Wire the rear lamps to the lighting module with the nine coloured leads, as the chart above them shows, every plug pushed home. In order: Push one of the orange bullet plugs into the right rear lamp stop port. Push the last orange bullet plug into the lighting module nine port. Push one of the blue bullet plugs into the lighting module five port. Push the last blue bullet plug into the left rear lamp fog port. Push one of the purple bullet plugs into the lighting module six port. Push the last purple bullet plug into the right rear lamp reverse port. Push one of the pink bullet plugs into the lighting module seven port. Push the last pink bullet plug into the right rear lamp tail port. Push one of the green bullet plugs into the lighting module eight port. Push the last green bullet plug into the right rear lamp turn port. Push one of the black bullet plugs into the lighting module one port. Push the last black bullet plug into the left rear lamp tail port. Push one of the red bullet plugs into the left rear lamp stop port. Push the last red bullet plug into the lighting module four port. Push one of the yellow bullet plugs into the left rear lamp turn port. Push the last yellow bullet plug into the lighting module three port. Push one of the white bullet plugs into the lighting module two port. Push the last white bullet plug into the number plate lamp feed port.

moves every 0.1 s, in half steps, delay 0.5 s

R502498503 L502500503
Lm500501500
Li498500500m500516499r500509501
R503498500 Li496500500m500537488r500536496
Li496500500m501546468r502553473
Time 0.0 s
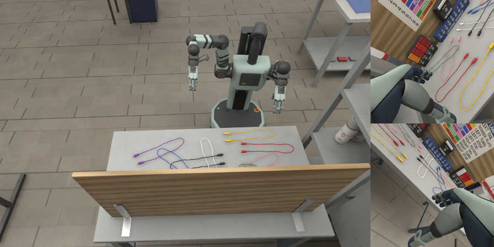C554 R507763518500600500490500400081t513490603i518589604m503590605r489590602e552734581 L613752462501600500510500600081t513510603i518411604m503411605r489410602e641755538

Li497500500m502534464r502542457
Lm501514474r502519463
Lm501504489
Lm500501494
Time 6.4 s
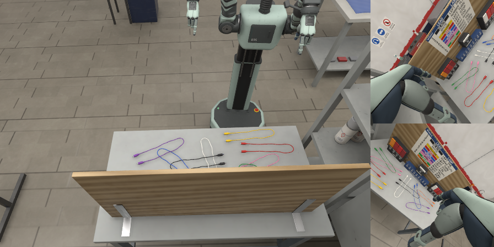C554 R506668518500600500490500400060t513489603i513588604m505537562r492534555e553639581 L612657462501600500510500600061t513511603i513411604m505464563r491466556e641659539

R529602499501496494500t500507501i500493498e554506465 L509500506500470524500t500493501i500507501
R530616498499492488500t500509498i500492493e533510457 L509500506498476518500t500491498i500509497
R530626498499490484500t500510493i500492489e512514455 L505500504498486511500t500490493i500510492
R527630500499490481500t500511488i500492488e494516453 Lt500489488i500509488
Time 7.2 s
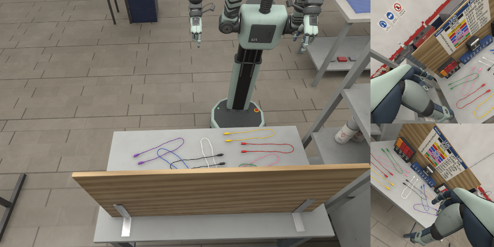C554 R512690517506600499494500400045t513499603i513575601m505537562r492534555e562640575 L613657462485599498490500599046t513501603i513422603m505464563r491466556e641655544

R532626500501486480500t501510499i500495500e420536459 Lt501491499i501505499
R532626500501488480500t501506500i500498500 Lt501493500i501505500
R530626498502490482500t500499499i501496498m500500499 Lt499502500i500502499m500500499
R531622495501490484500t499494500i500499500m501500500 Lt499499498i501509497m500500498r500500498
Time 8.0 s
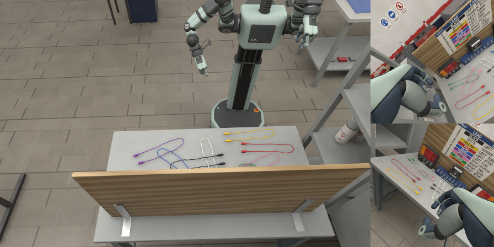C554 R526747516536593504512500401012t514522590i514556591m505536562r492534555e539655553 L612657462485599498489500599013t514478591i514443591m505464563r491466556e642654544

R510528503t500507497i501492497m500500498r500500499 Lt500499500i500499500m500499500r499500500
Rt500501500i499500500m500501500r500500501 Lt500501501i499496502m500500501
R503498500t500500501i500502501m500500501r500500501 Lm500500501
Rm500500501
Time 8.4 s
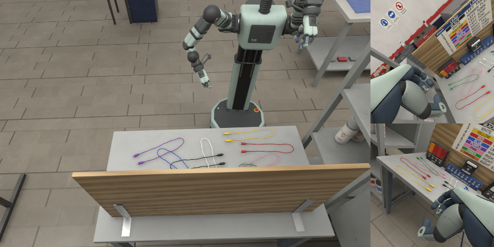C554 R531768515542591507516500401012t514521591i515556592m505536563r492534555e529669544 L613657461485599498489500599011t514478590i515446591m505464562r492466556e642654545

Li500499500
L503500505
R502496503
R503496505
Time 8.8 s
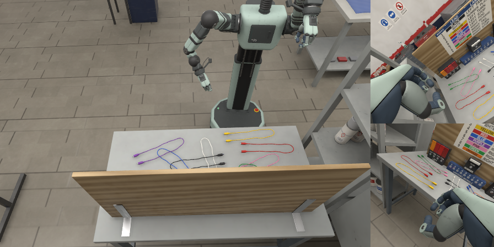C554 R532772515542591507516500401009t514524590i515554591m505537562r492534556e527672542 L613657462485599498489500599009t515476590i515446592m505464562r491466555e642654545

hold
R504498502
hold
hold
hold
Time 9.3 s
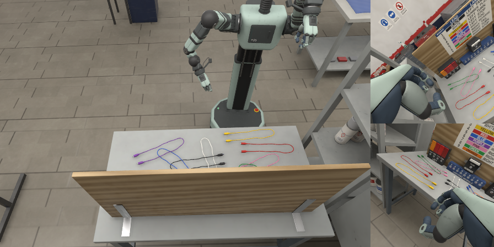C554 R532772515542591507516500401010t514524591i515555592m505537563r491534556e527672542 L613657462485599498489500599010t515476591i515445592m505464562r491466556e642654545

Le507496503
Le512490506
hold
Le510496500
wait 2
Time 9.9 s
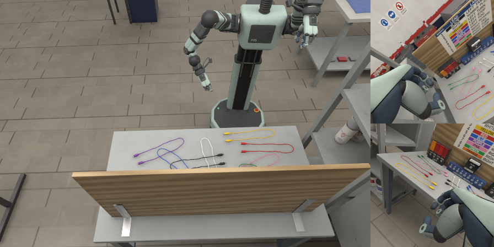C554 R532772515542591507516500401010t514524591i515555592m505537563r491534556e528672542 L613657462485599498489500599010t515476591i515445592m505464562r491466556e642654545

hold
hold
B503497499
B507493497
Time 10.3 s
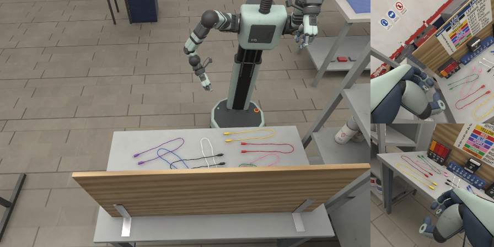C554 R532772515542591507516500401010t514524591i515555592m505537563r491534556e528672542 L613657462485599498489500599010t515476591i515445592m505464562r491466556e644652547

B513488494
B517484492
B522479490
R497500500 B526474488
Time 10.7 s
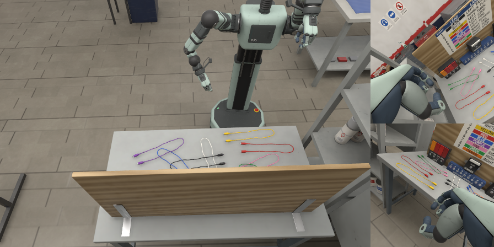C554 R532771515542591506516500401010t514524591i515555592m505537563r491534556e527672542 L613657462484599498489500599010t515476591i515445592m505464562r491466556e644652547

B530470486
B534467484
B538463483
B541460481
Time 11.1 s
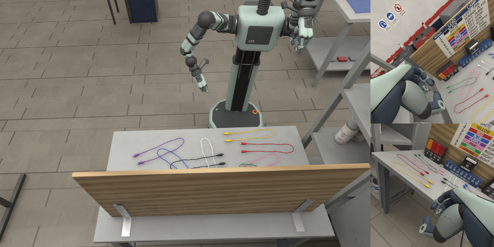C554 R523771511542591506514500401010t514524591i515555592m505537563r491534556e519672538 L603657455484599499491500600010t515476591i515445592m505464562r491466556e636652539

B544457480
B546454478
B549451477
B551449476
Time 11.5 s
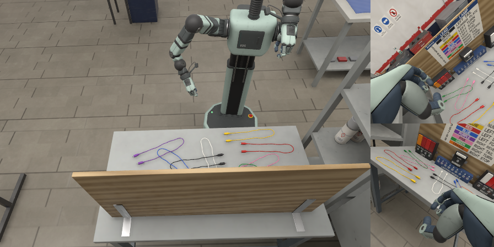C554 R504771503542591504510500400010t514524591i515555592m505537563r491534556e501672530 L581657444484599499496500600010t515476591i515445592m505464562r491466556e618652527

B552448476
B553447475
B554446475
B555446474
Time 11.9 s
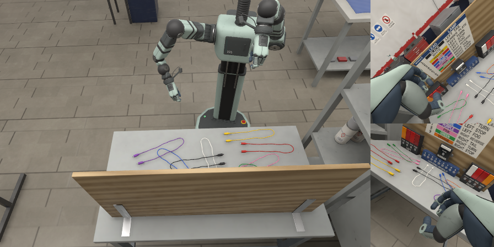C554 R477771493542591501503500400010t514524591i515555592m505537563r491534556e476672520 L550657429484599500502500600010t515476591i515445592m505464562r491466556e592652510

B554446475
B554446475
B553447475
B552449475
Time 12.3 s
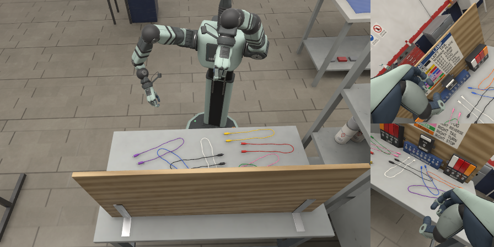C554 R444771483542591498496500400010t514524591i515555592m505537563r491534556e445672511 L513657415484599501509500600010t515476591i515445592m505464562r491466556e561652492

B550451477
B548452478
B545455479
B542458480
